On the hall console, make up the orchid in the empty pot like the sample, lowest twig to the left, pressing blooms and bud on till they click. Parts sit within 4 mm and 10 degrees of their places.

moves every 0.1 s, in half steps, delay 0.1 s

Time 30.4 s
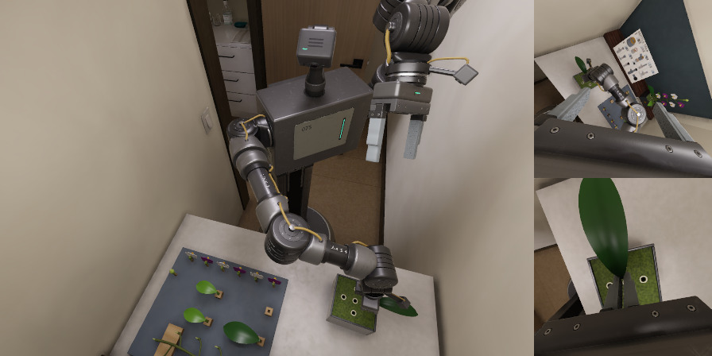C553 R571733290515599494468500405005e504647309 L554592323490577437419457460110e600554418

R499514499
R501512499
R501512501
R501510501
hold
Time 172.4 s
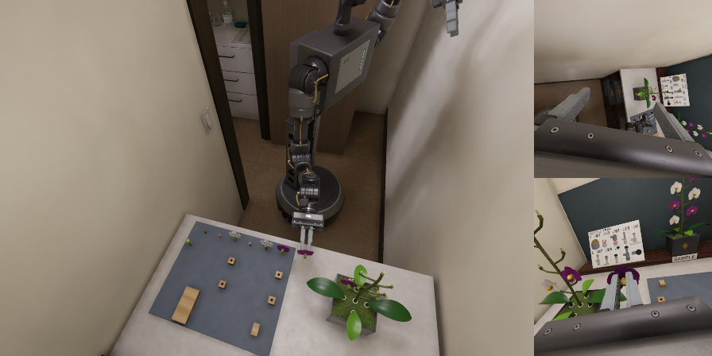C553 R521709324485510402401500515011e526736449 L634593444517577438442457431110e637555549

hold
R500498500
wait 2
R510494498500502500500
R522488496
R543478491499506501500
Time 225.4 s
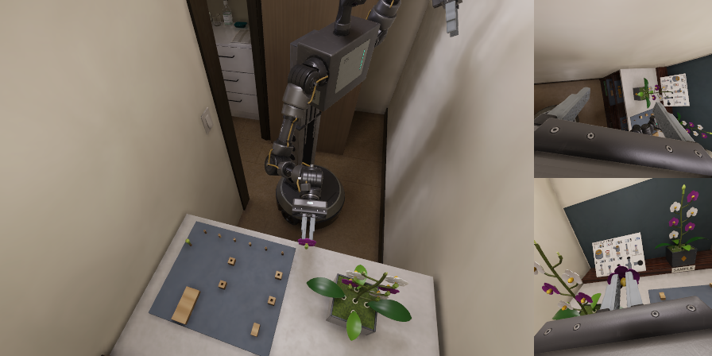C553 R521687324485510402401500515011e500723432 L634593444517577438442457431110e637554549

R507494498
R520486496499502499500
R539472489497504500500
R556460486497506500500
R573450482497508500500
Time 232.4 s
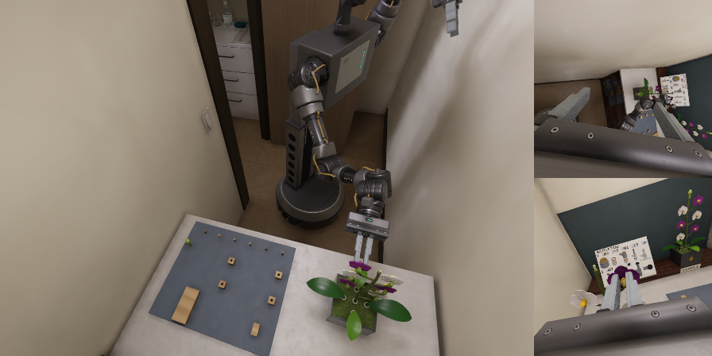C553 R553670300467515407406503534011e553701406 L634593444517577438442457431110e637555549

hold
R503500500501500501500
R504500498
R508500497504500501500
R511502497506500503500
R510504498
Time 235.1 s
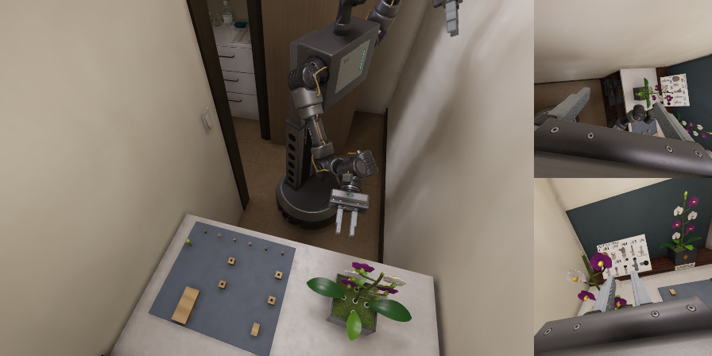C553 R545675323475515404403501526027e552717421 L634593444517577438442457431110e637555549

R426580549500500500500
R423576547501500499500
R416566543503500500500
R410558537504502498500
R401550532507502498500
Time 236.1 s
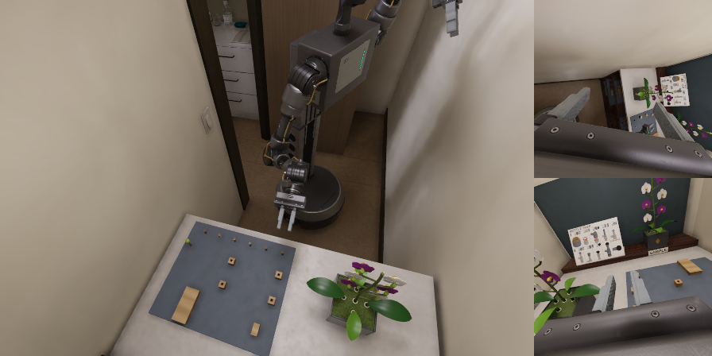C553 R498706343475523406403500526029e485728459 L634593444517577438442457431110e637555549

R392540527508500497500e385440571
R393542530508500497500e405442570
R394544528508500497500
R394542528510500498500
R392542527511500497500
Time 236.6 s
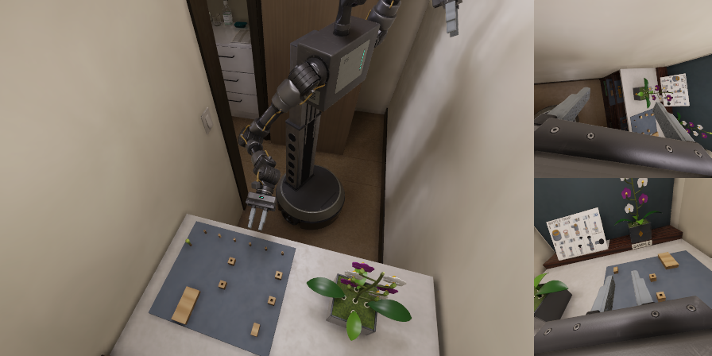C553 R474715349474529408404501527030e466716472 L634593444517577438442457431110e637555549

R394542528511502497500
R394542528508502497500
R391542529508502497503
R391542529510500498500e470460524
R391540529510500498500e471460517
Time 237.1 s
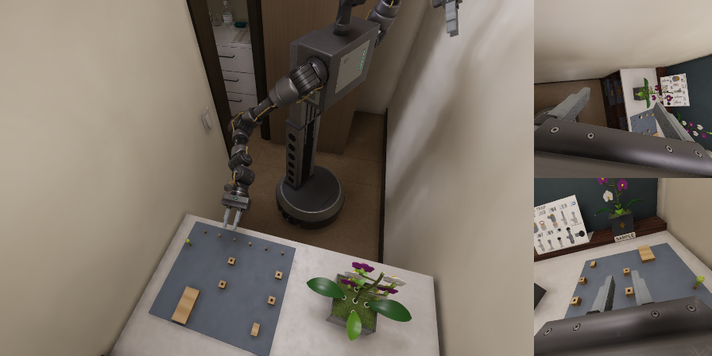C553 R444727356475538411404501528033e454704483 L634593444517577438442457431110e637555549

R391540529510500498500e475464510
R391542529508502497500e479468503
R394542528510502498500
R394542528510502498500
R401544524508502500500
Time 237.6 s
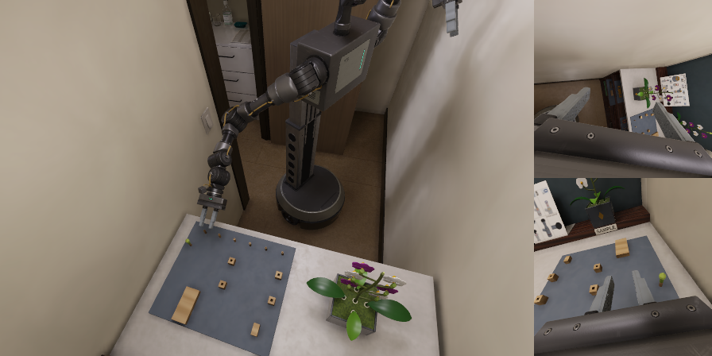C553 R420736363475545414404501528033e449697484 L634593444517577438442457431110e637554549

R410548519507502498500
R434552508
R453554498504500498500
R474548487
R486540482
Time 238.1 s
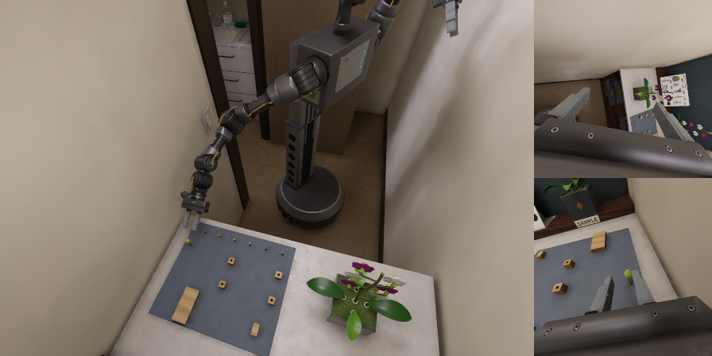C553 R400750366476550417404501528033e448695473 L634593444517577438442457431110e637554549

R495526485
R497514489
hold
hold
hold
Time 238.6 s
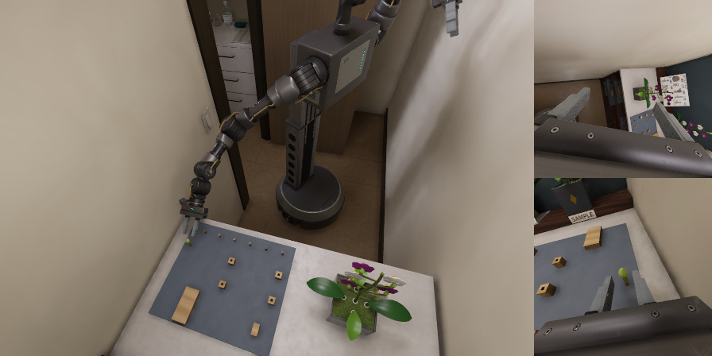C553 R398755363475550417404500529033e450696468 L634593444517577438442457431110e637554549

hold
hold
R500504494
R498508490500502500500
R496512483
R495516479
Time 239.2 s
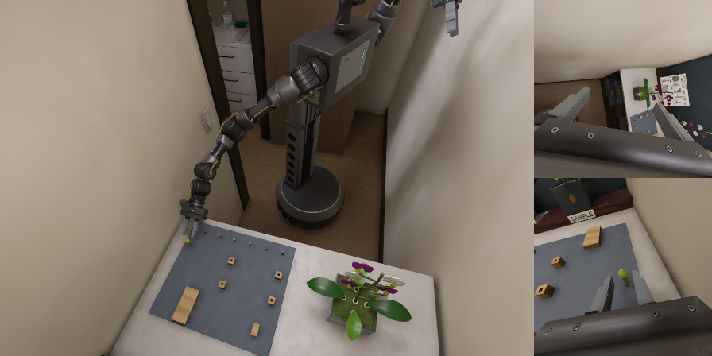C553 R398756361475550417404500529033e450697465 L634593444517577438442457431110e637554549

R495514479
R496510483
R497508489
R497506489
R497504492
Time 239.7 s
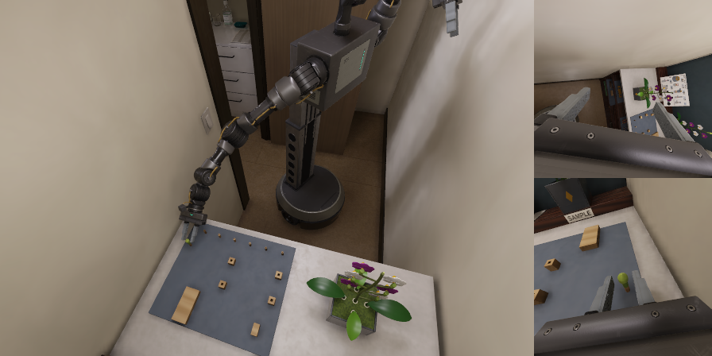C553 R397759357475550417404500529033e452697459 L634593444517577438442457431110e637554549

R497504495
hold
hold
hold
R501498501500502500467
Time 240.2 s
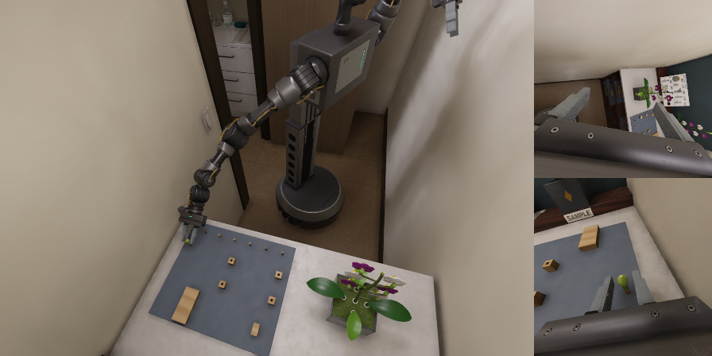C553 R396760356475550417404500529033e453697456 L634593444517577438442457431110e637554549

hold
R500500500
hold
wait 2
R500498500
R500494500
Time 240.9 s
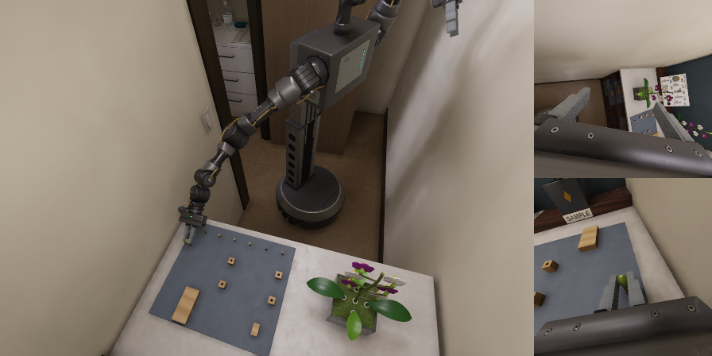C553 R396760356474550417405500530016e453697456 L634593444517577438442457431110e637554549

R500486500
R501474501
R501458501
R502442504
R510430504500498500500
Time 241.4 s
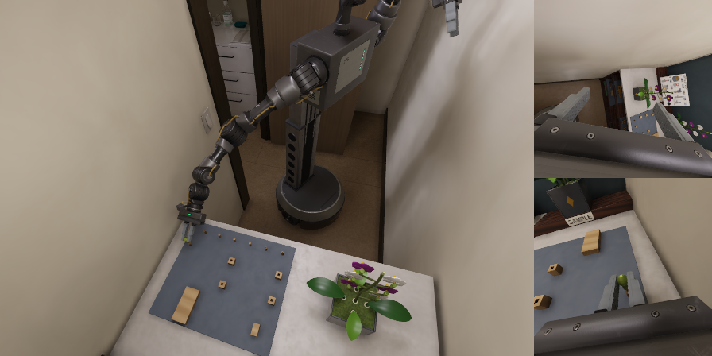C553 R397752356474550418405500530016e450694461 L634593444517577438442457430110e637554549

R524424500
R546426490
R567432482500498500500
R585440474500496500500
R596446471500496500500e506514511
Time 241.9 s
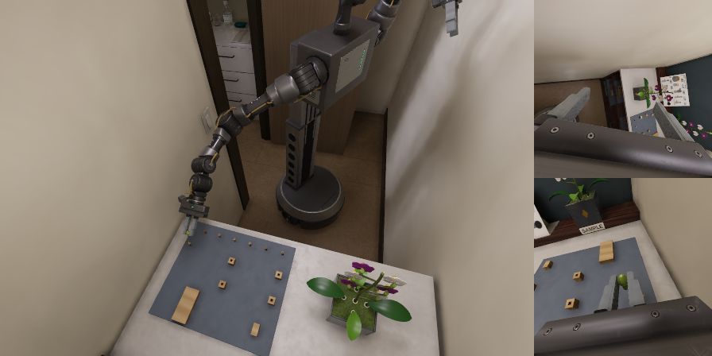C553 R409735353475551417404500529016e446691470 L634593444517577438442457431110e637554549

R600448469500496500500e510520501
R602448468499496501500
R602448468499496501500
R602448468500496500500
R602446468499496499500
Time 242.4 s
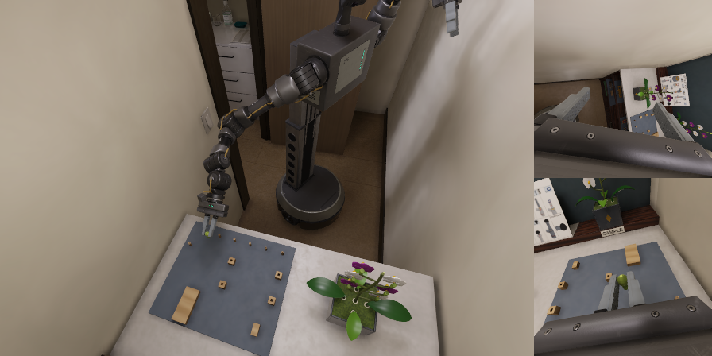C553 R431723347477550417404500527016e448694469 L634593444517577438442457430110e637555549

R602448468499496499500
R603450469500496500500e500486455
R602448468500496500500
R602448468500494500500
R602448468
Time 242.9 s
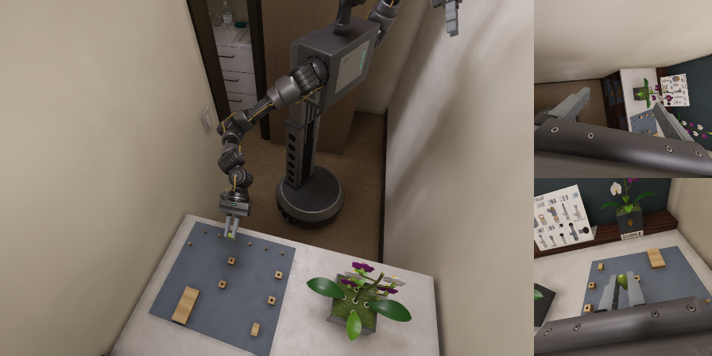C553 R456710339479549416403500524016e448692459 L634593444517577438442457431110e637555549

R603448469501496499500e510468420
R602448468501496499500e514458413
R602448468e518448406
R603448469500496500500
R603448469500496500500
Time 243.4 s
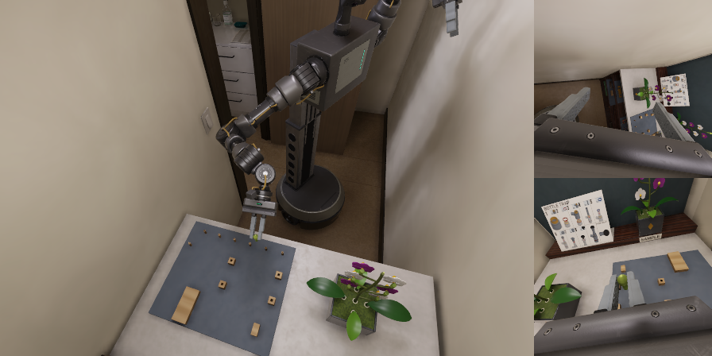C553 R482698331482550415402500520016e452684439 L634593444517577438442457431110e637555549

R602448468500496500500
R602446468500496500500e540384399
R600448469
R595452472503496500500
R586454476
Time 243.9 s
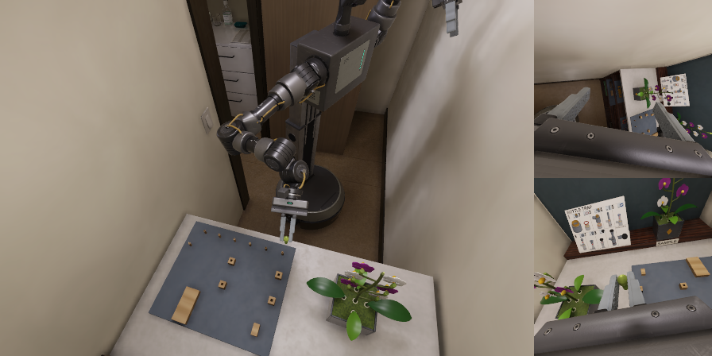C553 R509684322485549414401500517016e464653411 L634593444517577438442457430110e637555549

R571462481
R549474487500498500500
R528486493
hold
R501498499
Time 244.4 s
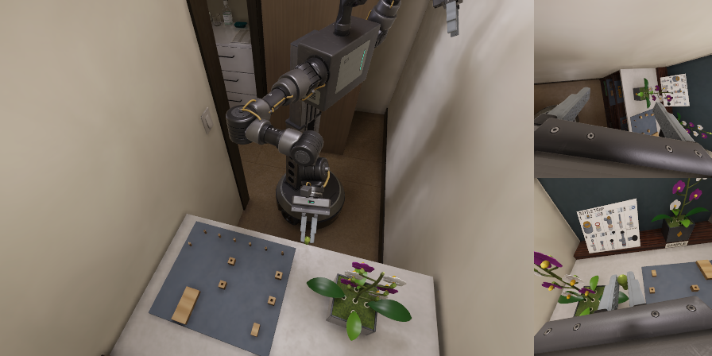C553 R520678319486550414401499516016e473635403 L634593444517577438442457431110e637555549

hold
hold
hold
hold
R501498501499500499500
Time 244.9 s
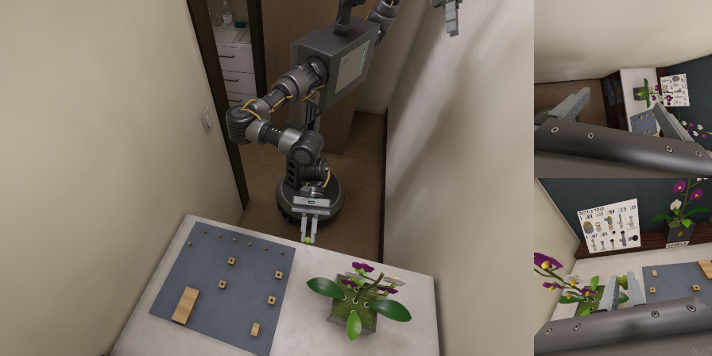C553 R520678319486550414401500516016e473635403 L634593444517577438442457431110e637555549

R501498501497498497500
R501496501494496497500
R506494503491496498500
R512490505488494495500
R517490508485494492500
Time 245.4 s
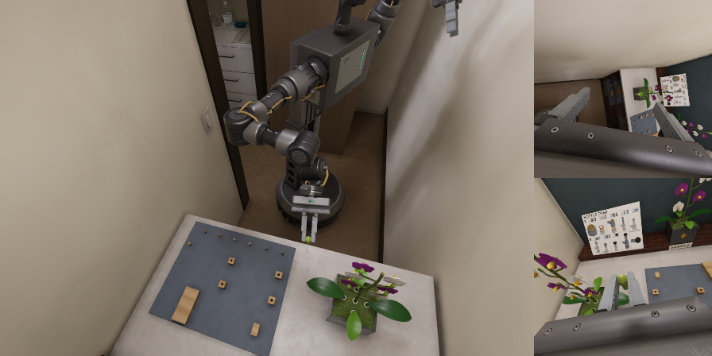C553 R521677320490545411401503513016e470640405 L634593444517577438442457431110e637555549

R522488512481494491500
R525488517481496491500
R525490520483498492500
R521492516488500495500
R513494512493500496500e500500500
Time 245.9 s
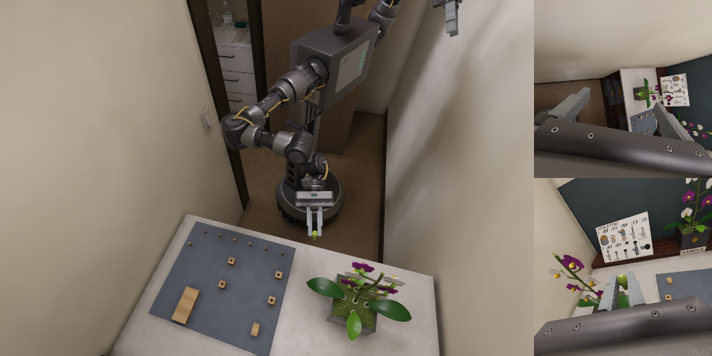C553 R526675323495534406401511509016e467646407 L634593444517577438442457431110e637555549

R510494507494500497500e501496499
R512496508494500497500e504490496
R518496510493500496500e509606502 Le499500501
R518494513493500496500e515664508
R532496515491498495500e532702512
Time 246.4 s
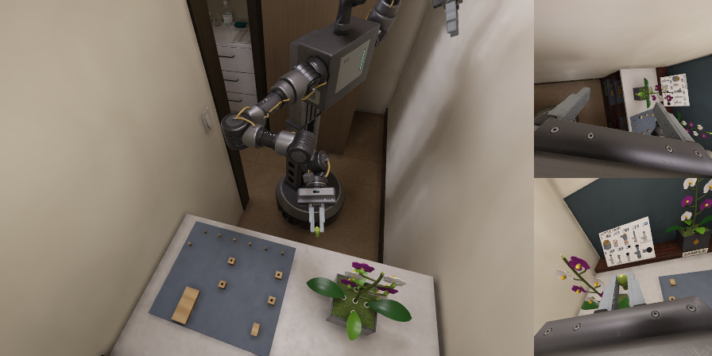C553 R526673325493529405401513511016e466653408 L634593444517577438442457431110e637554549

R549494520490496493500e549686509
R543492517488500495500e537618512
R522488517490502496500e501532514
R520490520491502498500e485486508 L504500504
R514488520491502498500e477458501 L499498504
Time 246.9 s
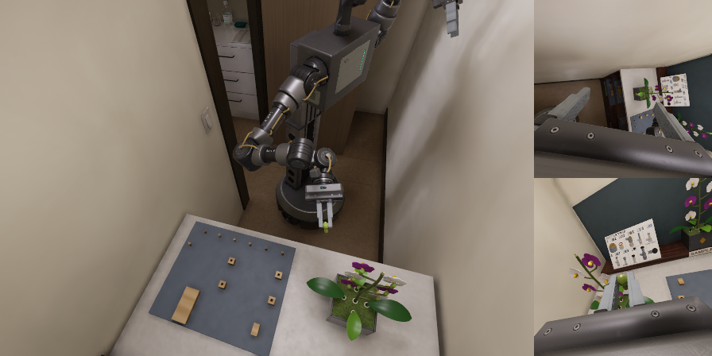C553 R535673329495523403402518509016e473680410 L634593444517577438442457430110e637555550

R512494516494502497500e478454494
R512494511494500497500e485454492
R509498505e493462493
Re496480496
hold
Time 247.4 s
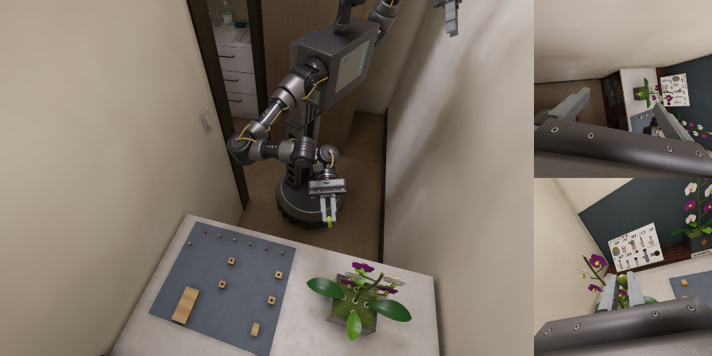C553 R537672332495518402402520509016e469670409 L634593444517577438442457430110e637555549

R500498503
hold
hold
R502492491503502500500
R509486484506504503500
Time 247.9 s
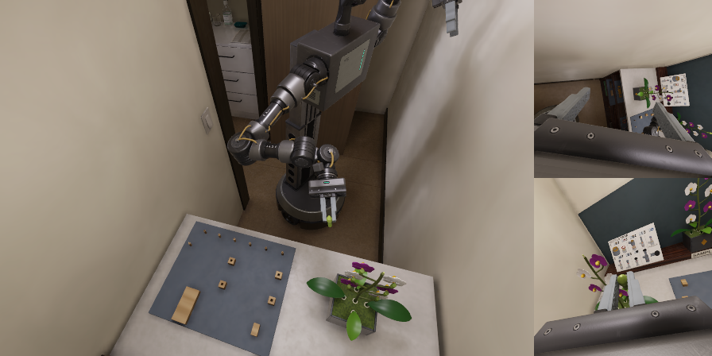C553 R537671332494519402402519509016e471675410 L634593444517577438442457431110e637554549

R517482475513504504500
R522472466516506506500
R530470460522506506500
R535454449525510511500
R545450441530510511500
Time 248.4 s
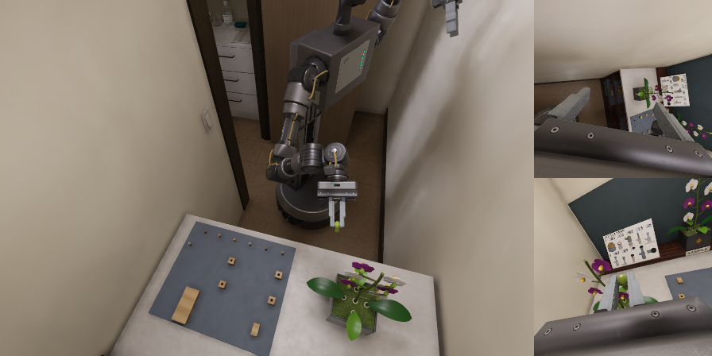C553 R542665324490531406402514515016e502701407 L634593444517577438442457430110e637554549

R550446435530512511500
R555450436525510509500
R556458437519510506500
R559468440511510502500
R561478441504510501500
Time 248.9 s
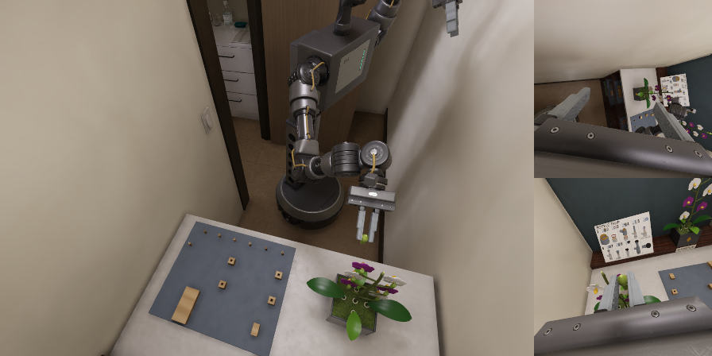C553 R555654308478549416404501526016e527681391 L634593444517577438442457430110e637554549

R551486443500510500500
R534494444
R517498448499504499500
R502506456
R495514466
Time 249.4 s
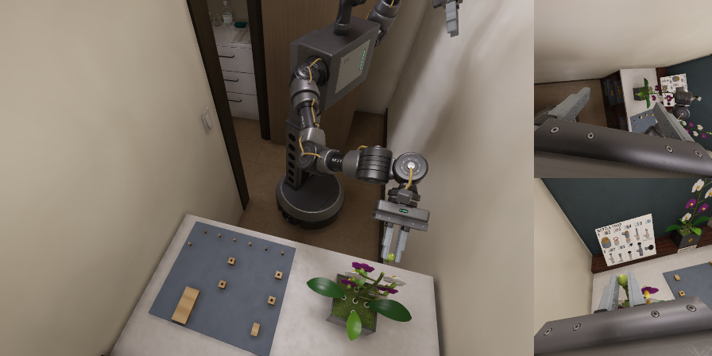C553 R564651295472550418406500533016e532661385 L634593444517577438442457431110e637554549

R495520479
R498520490
R500520497
R503516500
R501510501
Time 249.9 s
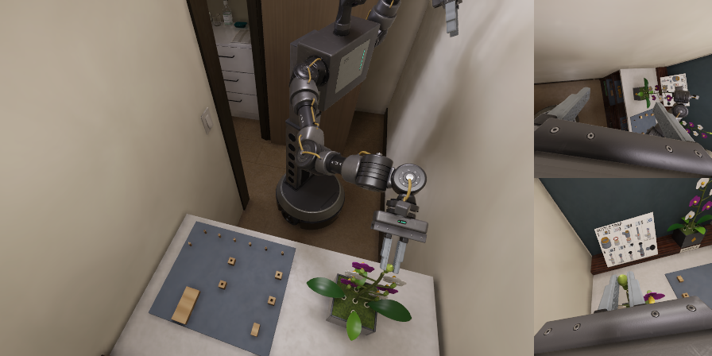C553 R563655291472550418406501533016e531659385 L634593444517577438442457431110e637554549

R500506500
hold
hold
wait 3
R500500503
R500502503501500501500
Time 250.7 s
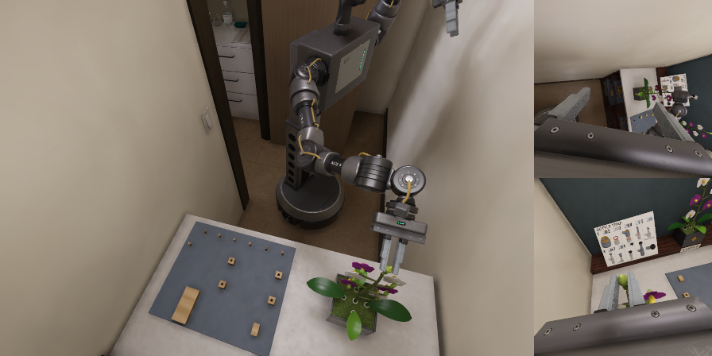C553 R564656291472550418406501533016e530660385 L634593444517577438442457431110e637554549

R499504504
R500506503
R500508503
R499508501
R499506501
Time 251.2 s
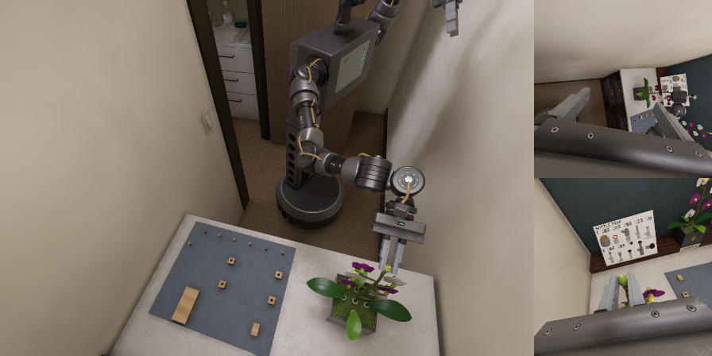C553 R563658291472550418406500533016e530661385 L634593444517577438442457431110e637554549

R500504500
hold
hold
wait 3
R500502500
R500504500
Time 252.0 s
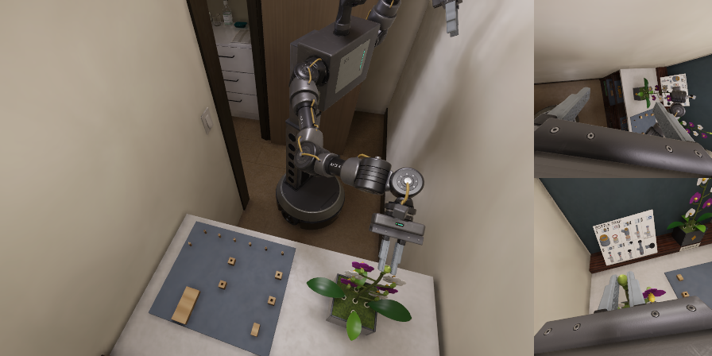C553 R563659291472550418406500533016e530662385 L634593444517577438442457431110e637554549

R500508500503500500500
R500510500
R500512500504500498500
R500514500504500498500
R500520500506500500500
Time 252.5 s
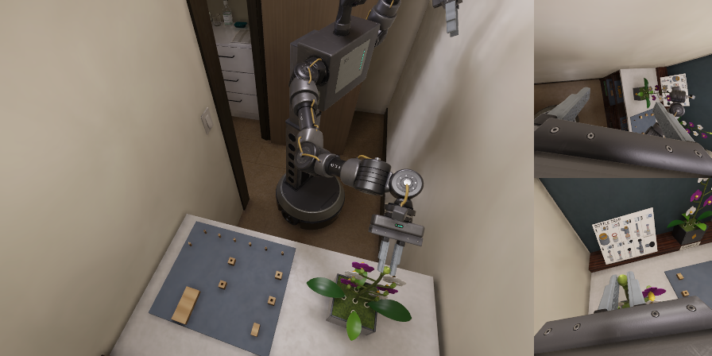C553 R563660291472552419406501533016e530662386 L634593444517577438442457431110e637554549

R500524497506500500500
R500526494507500498500
R500528492
R500524492
R501518490
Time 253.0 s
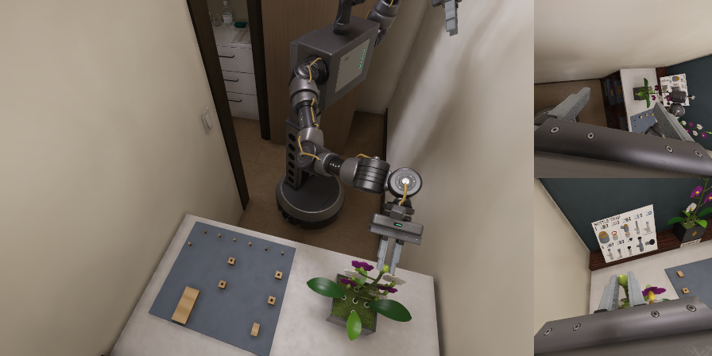C553 R563660292473553419406502533016e531663386 L634593445517577438442457431110e637554549

R501508490
R500500492
R500496494
R499494499
R500492503
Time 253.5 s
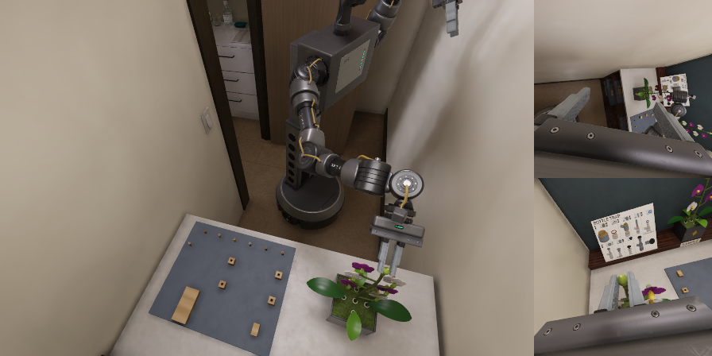C553 R563660291473555421406501533016e532662385 L634593444517577438442457430110e637555549

hold
R500496503
hold
hold
hold
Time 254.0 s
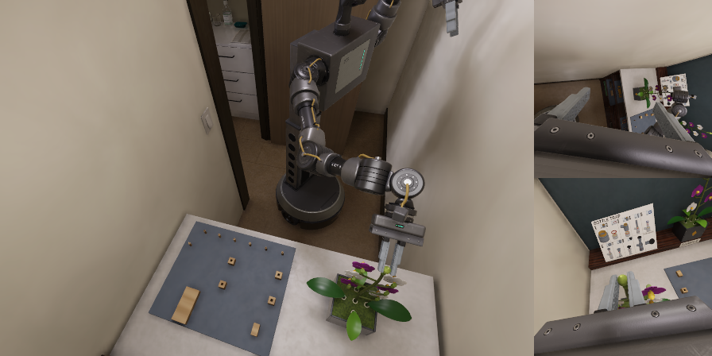C553 R563659291473555421406501533016e532661385 L634593444517577438442457431110e637554549

hold
hold
R500498503
hold
hold
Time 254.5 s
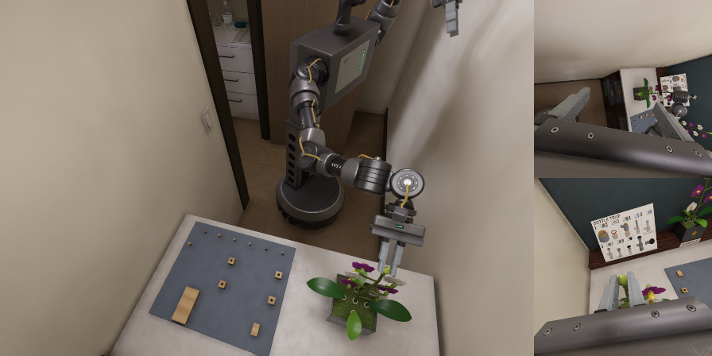C553 R563659291473555421406501533016e532661385 L634593444517577438442457431110e637554549

R499498501501500501500
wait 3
R501500501
R501502501503500500500
R500504500506500500500
R500506500506498500500
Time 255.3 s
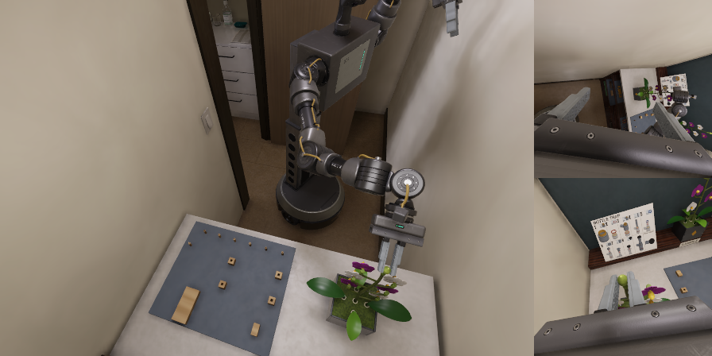C553 R563660291473555421406500533016e532661385 L634593444517577438442457431110e637554549

R501506501504498498500
hold
hold
R500504500500500500520
hold
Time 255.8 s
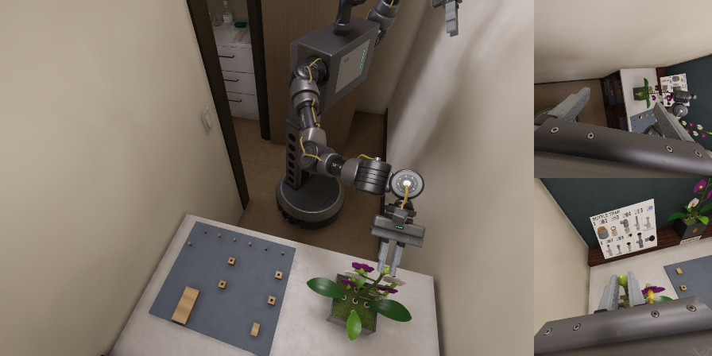C553 R563660291474558422405500532016e533661385 L634593444517577438442457431110e637554549

hold
hold
hold
R500494506
R502492510
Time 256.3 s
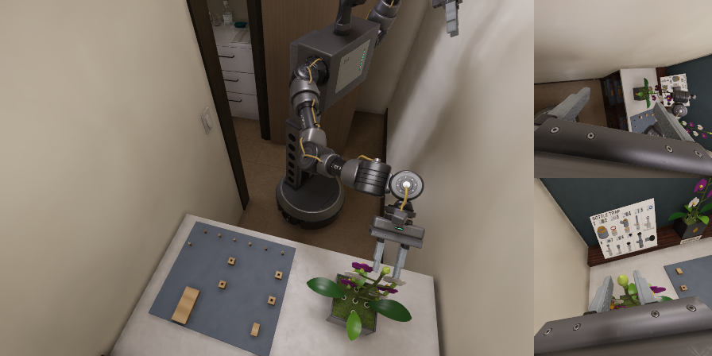C553 R563661291474558422405500532036e533662386 L634593444517577438442457431110e637554549

R505488515
R508484521
R510482525
R510482525
R507486519
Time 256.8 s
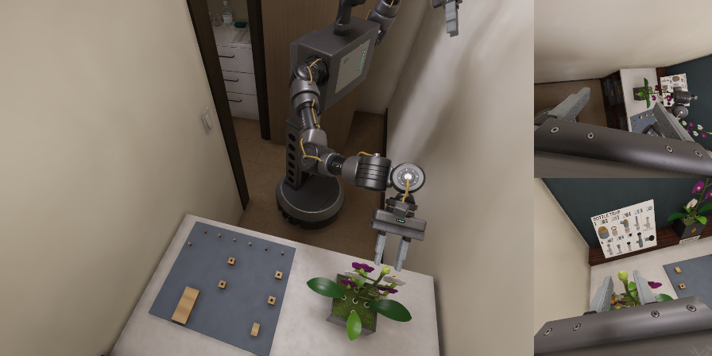C553 R565658295474558422405501532036e535663386 L634593444517577438442457431110e637554549

R504490514
hold
hold
hold
R500498500
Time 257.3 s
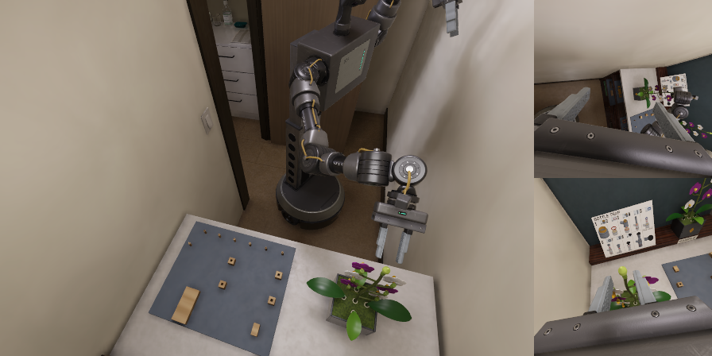C553 R566656298474558422405500532036e535664386 L634593444517577438442457431110e637554549

hold
hold
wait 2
R493500507
R484500518499498499500
R468498536497494500500
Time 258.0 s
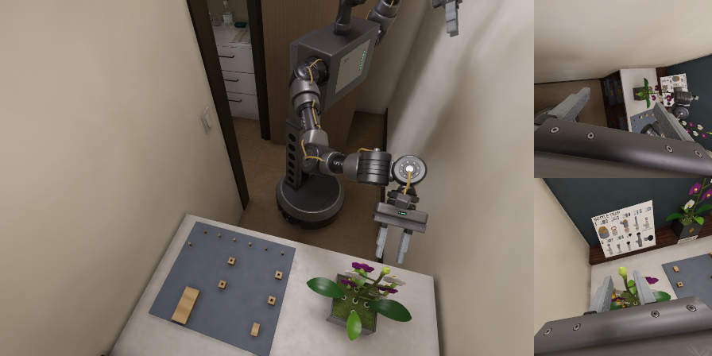C553 R565656298474558422405500532036e535664386 L634593444517577438442457431110e637554549

R452500551497492500500
R437506561496492502500
R428518565496492502500e493592534
R427538563
R429558558500498500500
